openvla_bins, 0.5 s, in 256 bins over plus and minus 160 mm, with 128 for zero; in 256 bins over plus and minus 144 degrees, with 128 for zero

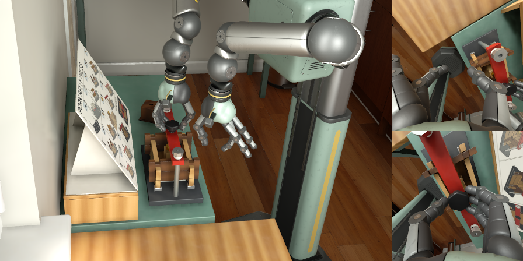R -68 -19 1640, -6 84 54, -98 -14 11, 39, tips 0 -27 144, 23 24 146, 0 30 147, -23 23 145. L 52 35 1511, -6 84 55, -92 -26 30, 38, tips 0 29 145, 23 -102 129, 0 -27 146, -23 -103 129. Base. Camera 1078, 6 -83 -55

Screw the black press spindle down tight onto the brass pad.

126 128 129 125 173 157 48 128 129 128 128 126 127 128 125 128 128 127 128 128 128 128 128 128 128 75 128 128 128 128 128 128 128 128 128 128 128 128 128 128 128
